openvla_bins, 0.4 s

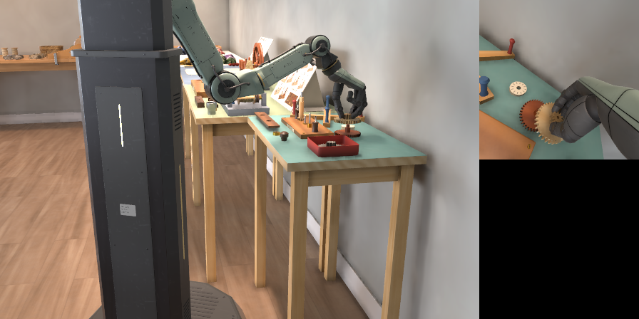R 374 -160 1652, 2 96 29, 99 -5 12, 19, tips 20 35 148, 31 72 150, 8 73 149, -14 51 67. Base. Camera 1216, -1 -96 -29

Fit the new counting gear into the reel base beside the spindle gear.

81 99 171 128 126 128 9 128 128 128 128 128 128 128 128 128 128 128 128 128 128 128
